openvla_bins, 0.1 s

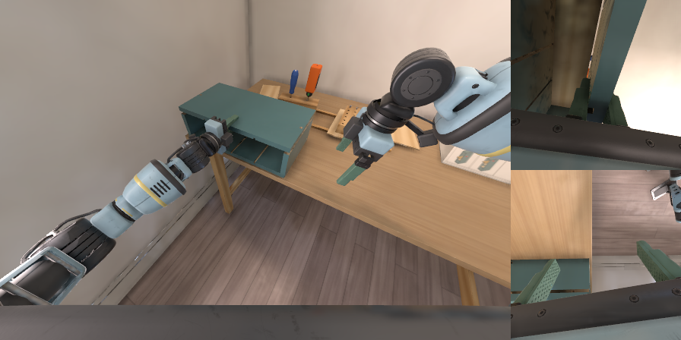R 219 -19 428, -17 60 79, -29 73 -62, 109. L -72 -173 606, 51 -66 56, 1 -64 -76, 18. Base. Head 0 50. Camera 491, 0 -64 -77

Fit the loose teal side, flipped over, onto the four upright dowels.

128 128 128 128 128 128 253 128 129 129 127 127 128 0 128 128 128 128 128
